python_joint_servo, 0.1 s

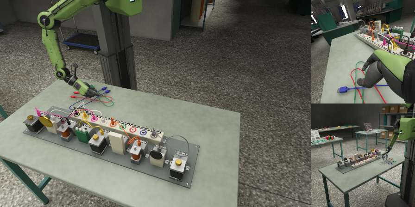R joints -59 46 77 39 89, 109 -374 61, 21 67 -71, 93 -36 -6, 16, tips 15 25 124, 15 68 125, 6 44 75, -10 40 66. Torso joints 865. Base. Camera 1015 -856 796, -49 57 -66, 76 65 -1
arm.servo_j([-1.032, 0.794, 1.349, 0.688, 1.550])
arm.gripper.move(0.016)
arm.move_thumb(0.015, 0.025, 0.124)
arm.move_index(0.015, 0.068, 0.125)
arm.move_middle(0.006, 0.044, 0.075)
arm.move_ring(-0.010, 0.040, 0.066)
torso.move(0.865)
base.move(0.000, 0.000, 0.000)

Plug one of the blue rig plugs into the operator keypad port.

arm.servo_j([-1.034, 0.792, 1.346, 0.695, 1.545])
arm.move_thumb(0.015, 0.024, 0.124)
arm.move_index(0.015, 0.069, 0.125)
base.move(-0.030, -0.001, 0.076)
